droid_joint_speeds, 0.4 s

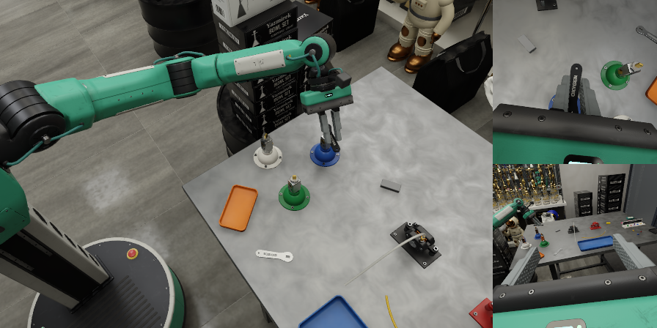R joints 31 21 -9 139 -106 70 -9, 455 -63 1222, 37 93 -7, 93 -36 10, 110. L joints -15 62 46 78 -92 89 -58, 439 755 983, 53 -30 -79, -50 -87 -1, 15. Torso joints 654. Camera 757 260 1722, -46 33 -82, 69 72 -10

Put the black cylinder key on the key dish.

[0.00, 0.00, 0.00, 0.00, 0.00, 0.00, 0.00, 0.00, -0.16, -0.14, 0.26, 0.53, 0.03, 0.18, 0.26, 1.00, 0.000]
